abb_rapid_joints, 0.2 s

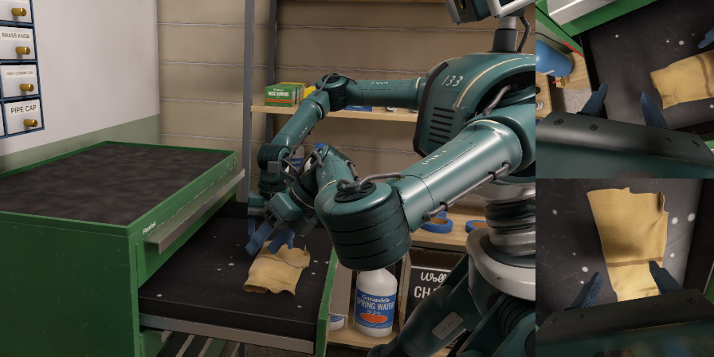R joints 90 20 -117 89 -90 64 -25, 459 -76 826, -1 -1 -100, -100 -7 1, 82. L joints 64 44 -85 128 33 -85 51, 438 130 903, 57 -3 -82, -46 -84 -29, 58. Torso joints 406. Base. Camera 289 932 1265, 17 -95 -26, -98 -19 3
T_ROB_R: MoveAbsJ [89.6,19.9,-116.7,89.2,-89.7,63.8,-24.9], vmax, fine, tool0;
T_ROB_R: g_MoveTo 81.8;
T_ROB_L: MoveAbsJ [64.2,44.0,-85.3,127.6,33.0,-84.8,50.6], vmax, fine, tool0;
T_ROB_L: g_MoveTo 58.1;
Set_torso [405.8];
Set_base [0.0,0.0,0.0];

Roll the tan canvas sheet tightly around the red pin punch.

T_ROB_R: MoveAbsJ [89.3,18.9,-117.6,87.9,-89.4,62.3,-21.7], vmax, fine, tool0;
T_ROB_L: MoveAbsJ [63.9,45.1,-85.8,128.0,31.1,-83.5,49.8], vmax, fine, tool0;
Set_torso [408.1];
Set_base [0.2,0.0,0.0];
